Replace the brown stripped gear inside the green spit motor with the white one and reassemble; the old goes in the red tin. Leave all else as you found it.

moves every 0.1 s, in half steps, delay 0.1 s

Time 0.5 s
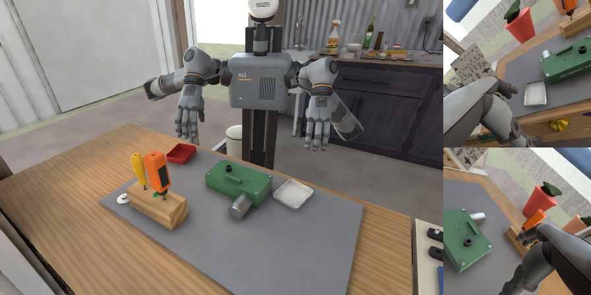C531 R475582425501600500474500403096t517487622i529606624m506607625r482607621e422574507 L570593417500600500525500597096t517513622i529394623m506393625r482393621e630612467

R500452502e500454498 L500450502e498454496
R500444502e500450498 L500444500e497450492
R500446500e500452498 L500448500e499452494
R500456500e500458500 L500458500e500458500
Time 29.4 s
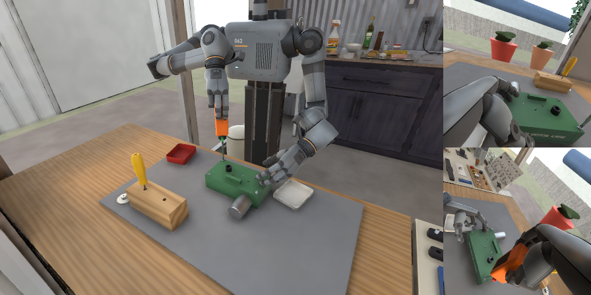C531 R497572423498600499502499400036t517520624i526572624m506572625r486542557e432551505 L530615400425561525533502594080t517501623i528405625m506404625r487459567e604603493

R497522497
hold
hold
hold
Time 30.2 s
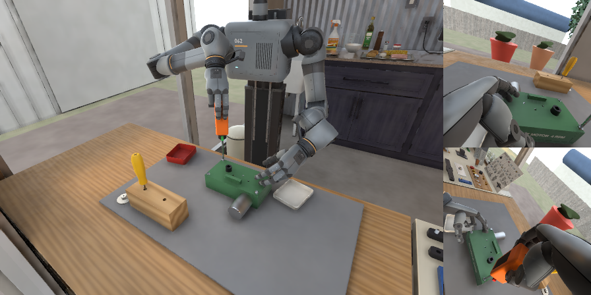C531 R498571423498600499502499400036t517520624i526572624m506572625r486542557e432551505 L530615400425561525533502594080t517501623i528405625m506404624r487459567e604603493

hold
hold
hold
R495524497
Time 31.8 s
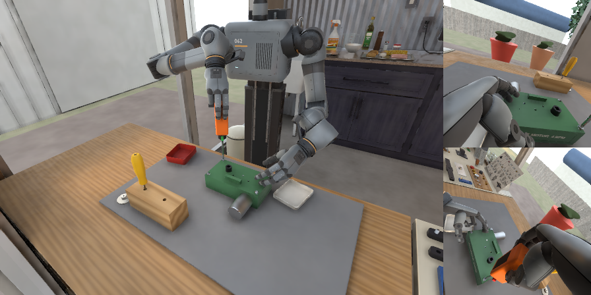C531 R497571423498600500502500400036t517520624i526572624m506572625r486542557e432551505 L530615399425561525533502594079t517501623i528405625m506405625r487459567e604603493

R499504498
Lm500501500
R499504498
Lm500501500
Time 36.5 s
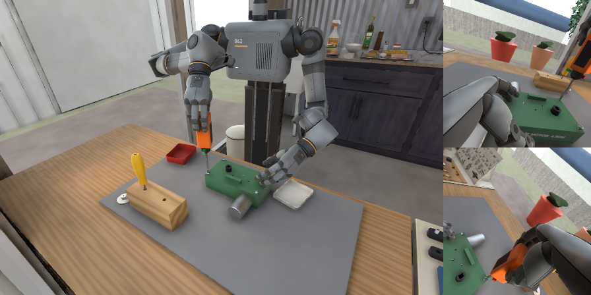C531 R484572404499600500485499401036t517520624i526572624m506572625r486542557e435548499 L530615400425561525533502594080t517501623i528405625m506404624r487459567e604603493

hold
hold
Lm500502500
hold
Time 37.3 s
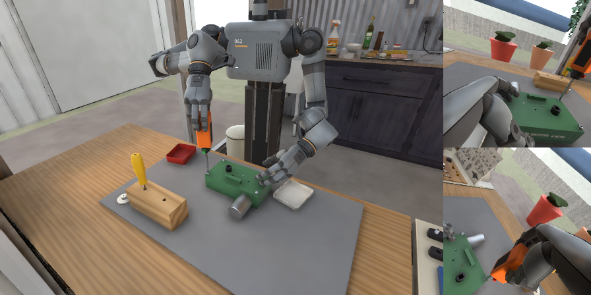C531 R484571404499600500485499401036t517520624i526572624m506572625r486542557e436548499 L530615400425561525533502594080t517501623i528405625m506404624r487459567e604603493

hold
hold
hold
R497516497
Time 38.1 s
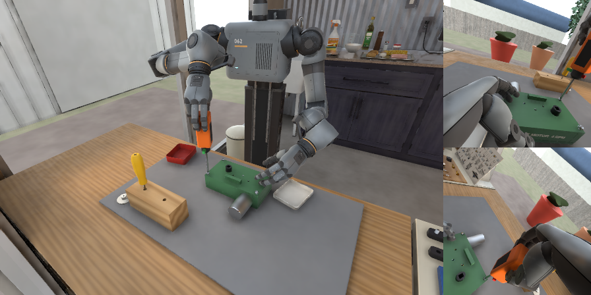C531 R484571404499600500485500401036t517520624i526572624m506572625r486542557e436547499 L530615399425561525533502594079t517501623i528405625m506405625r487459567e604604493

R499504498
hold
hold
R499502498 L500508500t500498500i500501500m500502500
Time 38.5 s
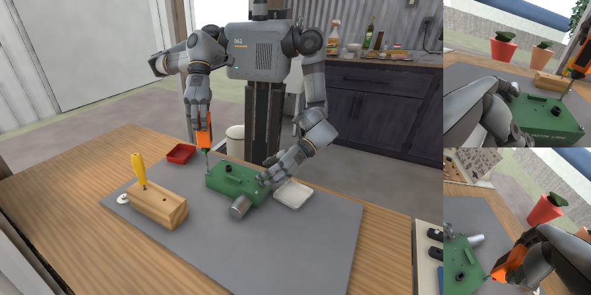C531 R484571404499600500485500401036t517520624i526572624m506572625r486542557e436547499 L530615399425561525533502594079t517501623i528405625m506406625r487459567e604603493

R499492498 L500500500t500493500i499506500m500507500
R494482493500502500500 L500490500t500488500i499512500m500512500
R469478465500516500500 L498470499501500496500t500487500i499512500m500512500e495498489
R441480438500530500500 L494454500498502492500t500488500i499512500m500512500e495496483
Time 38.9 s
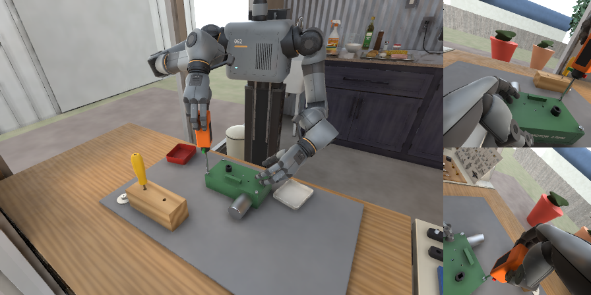C531 R483569402499600501483501401036t517520624i526572624m506572625r486542557e437546497 L529614399425561526533501594061t517492623i527414625m506414625r487459567e603603492

R426482424498536501500 L482464497493506483500t500489500i499512500m500512500
R423484420498538501500 L471486494488508474500t500491500i499512500m500512500
R425484420498538501500 L465496493485510469500t500491500i500505500m500505500
R425484422498536501500 L463498496483510470500t500493500i500505500m500505500
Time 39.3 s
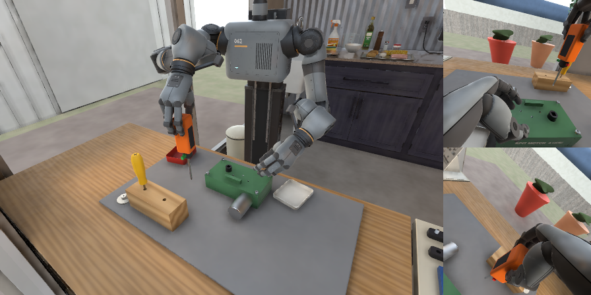C531 R467567386500600502458501409036t517520624i526572624m506572625r486542557e445540489 L525608398436573524537502593034t517479624i526429625m506429625r487459567e603602485

R434492430498526501500 L463498496483510470500t500498500m500504500
R444504443498514501500 L463498496482510468500t500501500i500501500m500501500
R467504466498506501500 L463498496482510468500t500494499i500504499m500503499r500500499
L463498496482508468500t500498500i500501500m500501500r500501500
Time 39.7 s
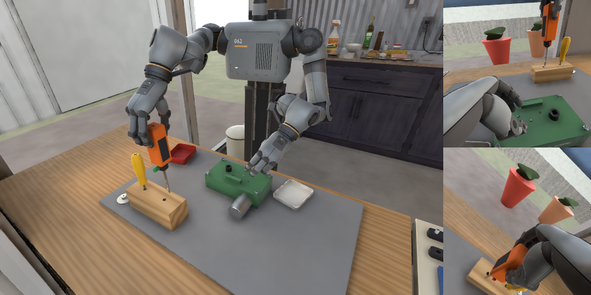C531 R454567372500600502444502417036t517520624i526572624m506572625r486542557e457534481 L518608397457588518545503589027t517476624i525432625m506432625r487459567e600599476

R498496501 L462500497483508470500t500496499i500503499m500503499r500500499
R499498502499500502500 L462500497483510470500t501491498i500505499m500505499r500500497
L463500496484510467500t500501500i500499500m500499500r500500501
R502498499 L465500495484510467500r500500501
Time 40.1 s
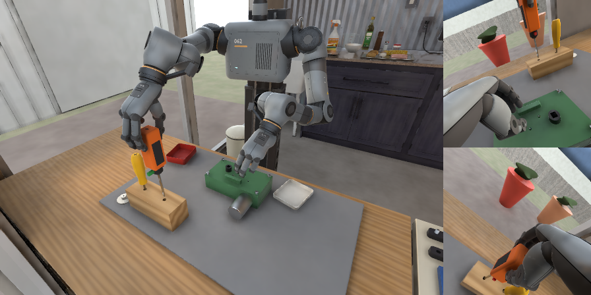C531 R453567372499600501443501418036t517520624i526572624m506572625r486542557e457534481 L511608395480598509552503586015t517468622i525436624m506436624r487460565e594595466

L470504496486508473500m500497501
R502496501 L477506498488506481500
L487504499493504490500
R502496501
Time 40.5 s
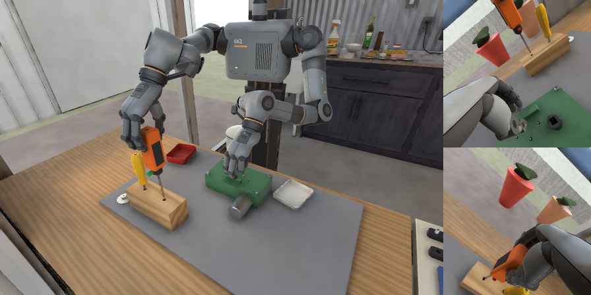C531 R454567371499600501443501418036t517520624i526572624m506572625r486542557e457534481 L505609394499600500556500583023t517473623i525433624m506433625r487460566e590592461

hold
hold
hold
R499498502 L499500502
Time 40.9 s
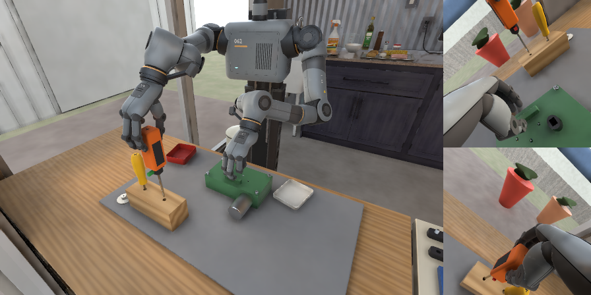C531 R454567371499600501443501418036t517520624i526572624m506572625r486542557e457534481 L505609394499600500557501582023t517473623i525433624m506433625r487460566e590592461

L497500505
hold
L499498502
hold
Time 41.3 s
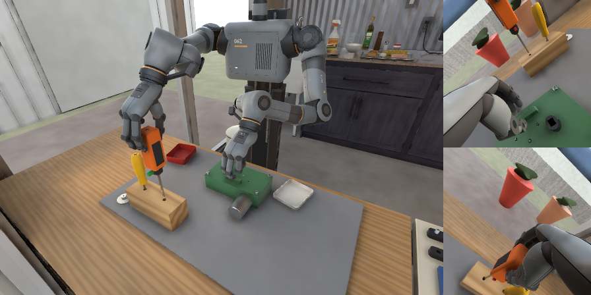C531 R454567371499600501443501418036t517520624i526572624m506572625r486542557e457534481 L505609394499600500557501582023t517473623i525433624m506433625r487460566e589592461

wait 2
R500502500 L499516502499498498500
R498510501500502500500 L497530503
R500518500 L496530501
R500518500 L498520501
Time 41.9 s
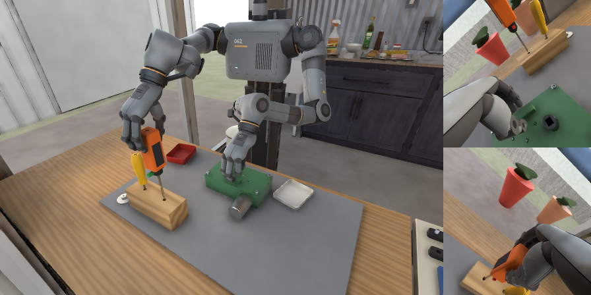C531 R453569371499600501443501418036t517520624i526572624m506572625r486542557e457535481 L504613394500600500556500583023t517473623i525433624m506433625r487460566e589593462

R500510500 L501510502
R501502502
hold
hold
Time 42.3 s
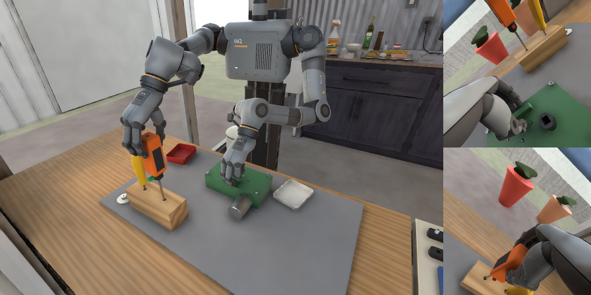C531 R453571371499600501443501418036t517520624i526572624m506572625r486542557e457536481 L504615394500600500556500583023t517473623i525433624m506433625r487460566e589593463

L500500500
hold
R501496502
R501494504
Lt500501501
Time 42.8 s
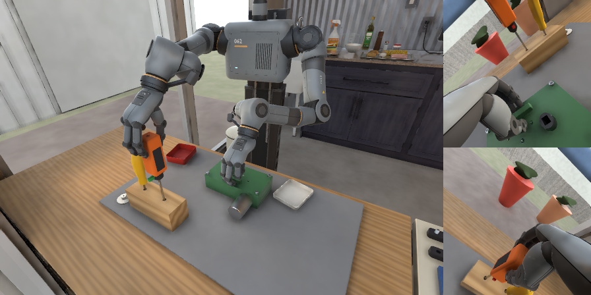C531 R453571371499600501443501418036t517520624i526572624m506572625r486542557e457536481 L504616394500600500556500583024t517473623i525433624m506433625r487460566e589593463

hold
hold
R502522501 Lt500495500i500504500m500505500
R502548501e494518508 Lt500494500
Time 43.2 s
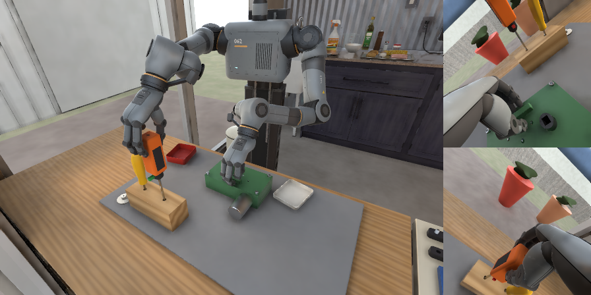C531 R454572372499600501443501418036t517520624i526572624m506572625r486542557e457537481 L504615394500600500556500583022t517473624i525434624m506434625r487460566e589593463

R502560499 Lt500494500i500504500m500505500
R499552498 Lt500494500i500504500m500505500
R500538500 Lt500494500m500505500
R501520502 Lt500494499i500504500m500500499
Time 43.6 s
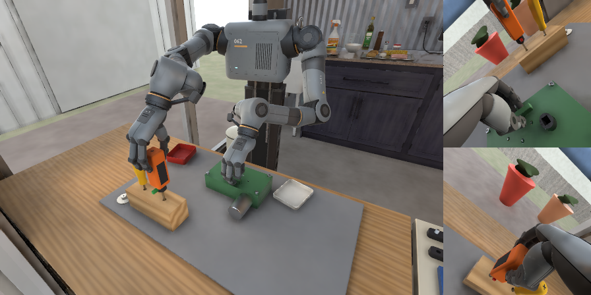C531 R454584371499600501443501418036t517520624i526572624m506572625r486542557e457542482 L504615394500600500556500583010t517466624i525439624m506440625r487460566e589593463

R501506502 Lt500498499i500504500m500499499
Lt501493498i500502499m500505498
Lt502483494i499507497m500511496r500500498
Lt504472488i499513495m500515494r500500497
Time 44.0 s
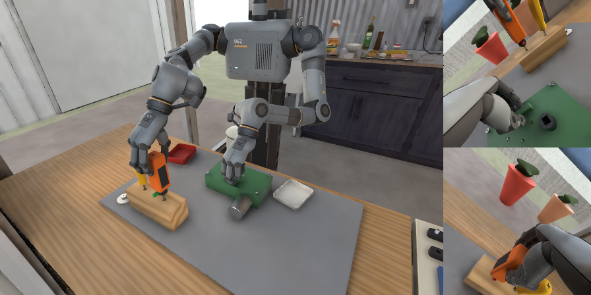C531 R454585372499600501443501418036t517520624i526572624m506572625r486542557e457542482 L504615394500600500556500583007t517464624i525440624m506440624r487460566e589593463

Lt504469486i499514495m500516493r500500497
Lr500500497
L502498499r500500497
Lt505471486r500500497
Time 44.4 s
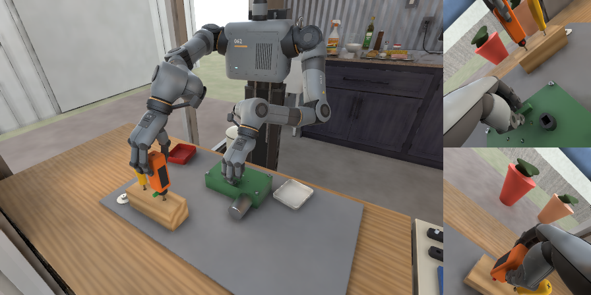C531 R454585372499600501443501418036t517520624i526572624m506572625r486542557e457542482 L504615394500600500556500583006t516463623i525440624m506440625r487460561e589593463

Lr500500497
hold
Li499514494r500499498
hold
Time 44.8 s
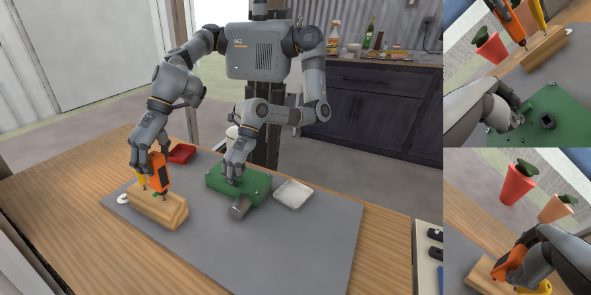C531 R454585372499600501443501418036t517520624i526572624m506572625r486542557e457542482 L504615394500600500556500583006t516463623i525440624m506440625r487459559e589593463

R501500502t502517497i499492499m500492498
R501498502t500499500i500499500m500499500 Lr500499498
Ri500501500m500501500
Rt500499500i500502500m500502500
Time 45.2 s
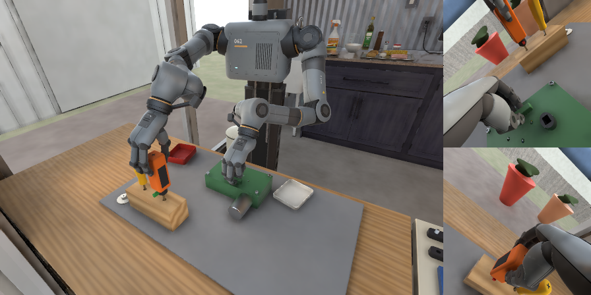C531 R454585372499600501443501418039t517517624i526573625m506573625r486542557e457542482 L504615394500600500556500583006t517463623i525440624m506440625r487458557e589593463

Rt500499500i500502500m500502500 L500496500
Rt500498500i500503500m500503500 L500492500
R500494500t500493500i501508500m500507500r500499504 L500488500
R500486500m500508500r500499505 L500486500
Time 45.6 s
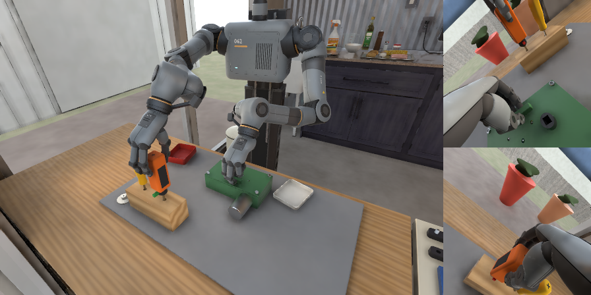C531 R454585372499600501443501418047t517514624i526578625m506578625r487542558e457542482 L504615394500600500556500583006t517463623i525440624m506440625r487458556e589593463

R501470502t500496500r500499505 L500484500
R501450502m500502499r500499505 L500478500
R501438502r500499505 L501476502
R502438501 L501474502
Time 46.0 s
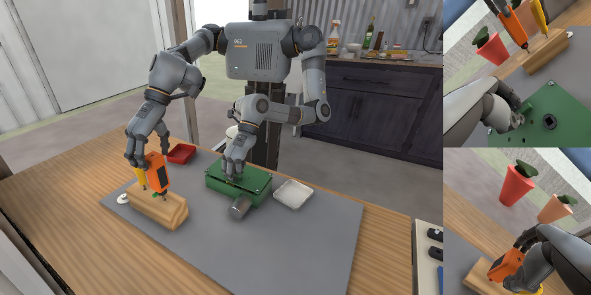C531 R454574372499600501443501418056t517510624i527582625m506583624r487540566e456538482 L504610394500600500556500583006t517463623i525440624m506441625r487458556e589593462

R501456502 L500480500
R500478500t500501500
hold
L501498502
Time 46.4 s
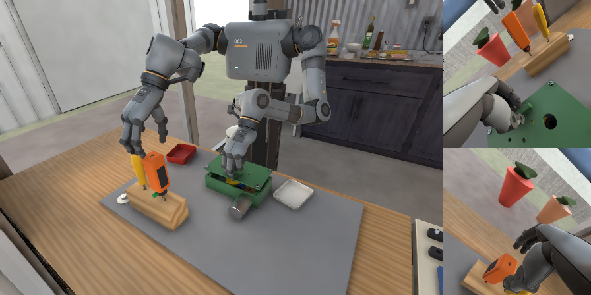C531 R454570372499600501442501418055t517511624i527582625m506583624r487540567e457536481 L504608394500600500556500583006t517463623i525440624m506441625r486458556e588592461

hold
hold
L500498500
Lt505471487r500503502
hold
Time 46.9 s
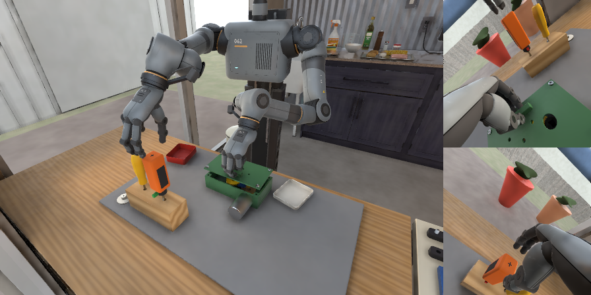C531 R454570372499600501443501418055t517511624i527582625m506583624r487540567e457536481 L504608394500600500556500583006t517463623i525440624m506441625r487458556e588592461

Lr500503502
Lr500502502
Lm500514493
hold
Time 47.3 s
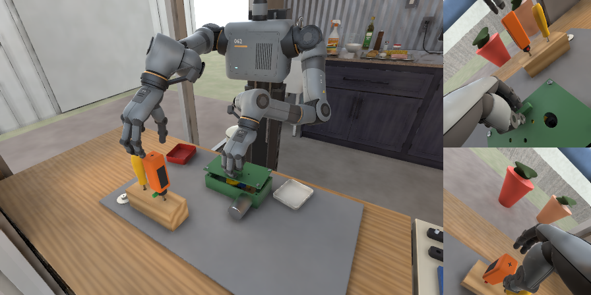C531 R454570372499600501443501418055t517511624i527582625m506583624r487540567e457536481 L504608394500600500556500583006t518463624i525440624m506442624r487462560e588592461

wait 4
R525500530t500504500i500495500m500495500 L523490491
R553500560t500510500i499490500m500490500e440524536 L546480478
R563504575t500504500i500498500m500498500 L563476472
R565510573t501514498i500494499m500494499r500500498 L568478470
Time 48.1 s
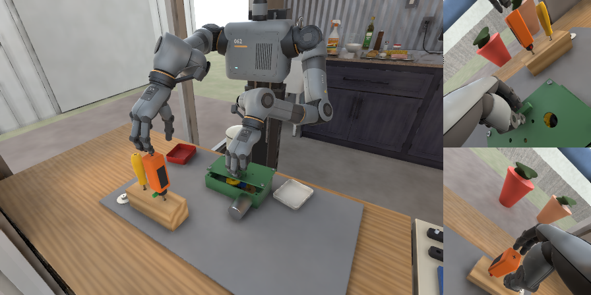C531 R462570381499600501443500418042t517517624i526576625m506576624r487540567e448540487 L512606390500600500556500583006t518463624i525440624m506442624r487462560e593592460

R566532562t500502500i500496500m500496500r500500501 L581482464
R565552552t500501500i500498500m500499500r500500501 L590486457
R570568547502498499500t501511498i499493499m500494499r500500499 L593486454
R570574542t499500500i500499500m500499500r500501500 L594484456
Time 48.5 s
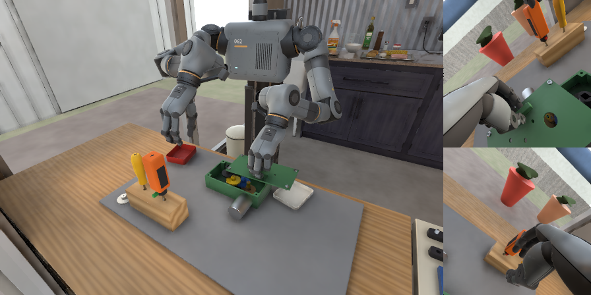C531 R475577392499600501443500418035t517522624i526573624m506574624r487540567e445549491 L528603383500600500556501583006t518463624i525440624m506442624r487462560e603590460

R567576543499498498500t500506499i500497500m500496500r500500499 L592484457
R565576544t499494501i500503501m500502501r500500501e508540512 L592484457
R565576544e511536509 L592486457
R566576541 L594486456
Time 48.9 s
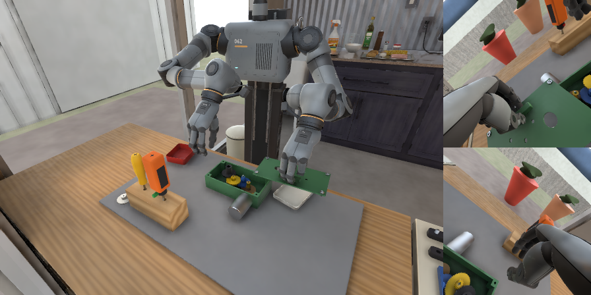C531 R491596402500600500444500417031t516524623i526572625m506572624r487540567e446558494 L550600372500600500556500583006t518463624i525440624m506442624r487462560e611586460

R563576538500498500500 L594486456
R556570534 L592484457
R533544522 L588484460
R513514509 L583484462
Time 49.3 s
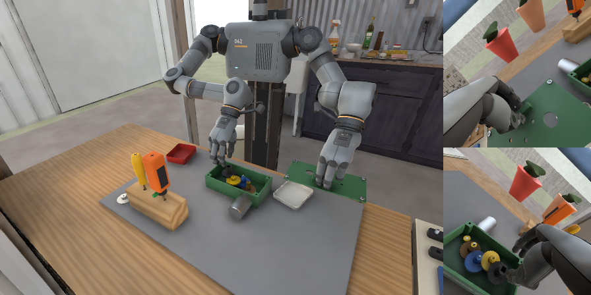C531 R502609409500600500444500417034t516522624i526572625m506572625r487540567e451566495 L568597364500600500556500583006t518463624i525440624m506442624r487462560e618582458

L572486467
L557488473
L533490484
hold
